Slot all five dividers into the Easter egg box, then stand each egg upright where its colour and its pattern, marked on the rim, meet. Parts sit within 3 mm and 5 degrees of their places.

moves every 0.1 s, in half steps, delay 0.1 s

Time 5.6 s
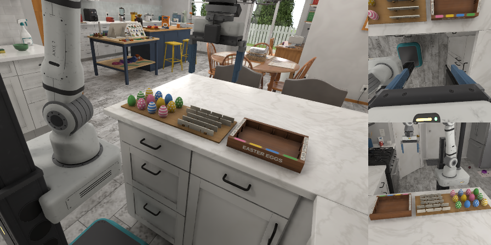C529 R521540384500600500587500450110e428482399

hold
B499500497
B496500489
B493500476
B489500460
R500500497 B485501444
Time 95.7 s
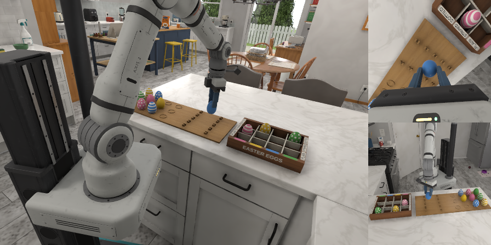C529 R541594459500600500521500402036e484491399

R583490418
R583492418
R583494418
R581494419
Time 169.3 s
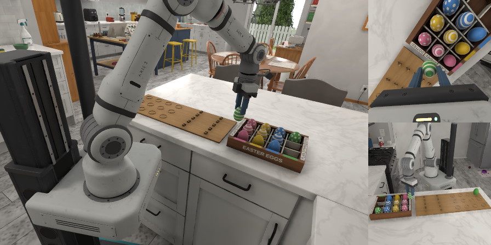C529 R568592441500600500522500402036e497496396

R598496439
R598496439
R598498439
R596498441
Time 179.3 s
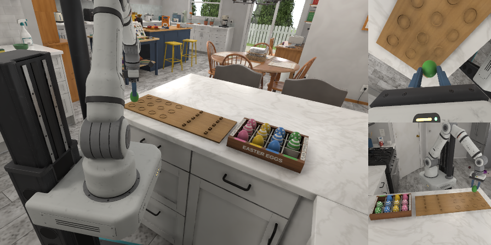C529 R447600497500600500521500402036e450493417

R598492439
R598494439
R598494439
R598492439
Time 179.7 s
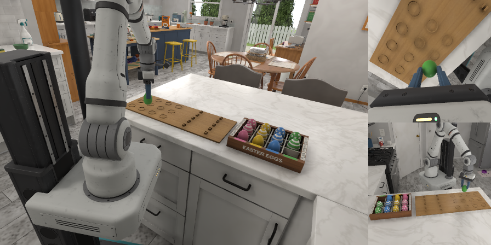C529 R467599485499600500521500402036e457489407

R598492439
R598494439
R598494439
R598494439
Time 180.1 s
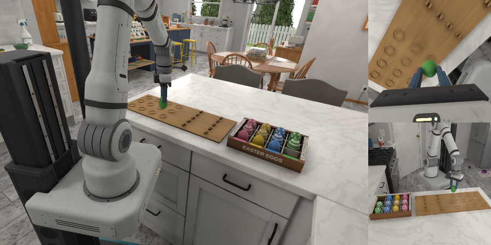C529 R487598472499600500521500402036e462486399

R598492439
R599492441
R599492441
R598494439
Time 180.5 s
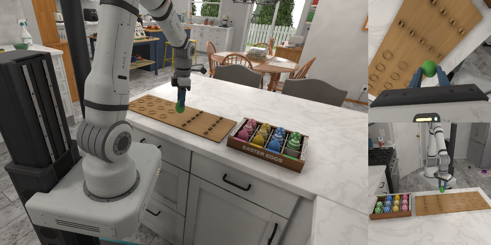C529 R507596460499600500521501402036e467485394

R598494439
R599494441
R600494442
R599494441
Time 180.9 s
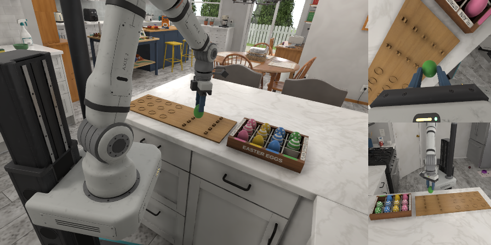C529 R530595446499600500521500402036e473486391

R599492441
R599492441
R601494440
R601494440
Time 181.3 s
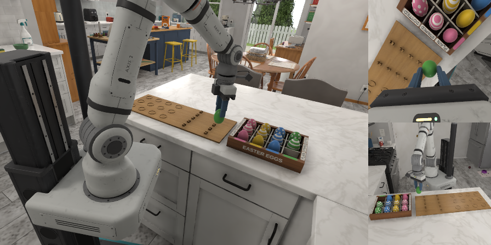C529 R547594436500600500521500402036e481488389

R599494441
R600494442
R599494441
R601496440
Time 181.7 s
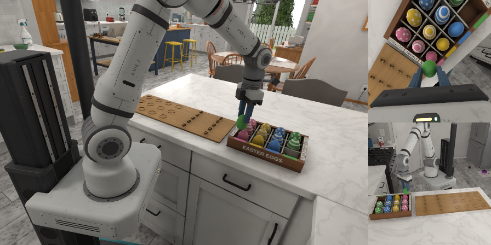C529 R568592423500600500521500402036e492491388

R598496439
R599498441
R598500442
R593500443
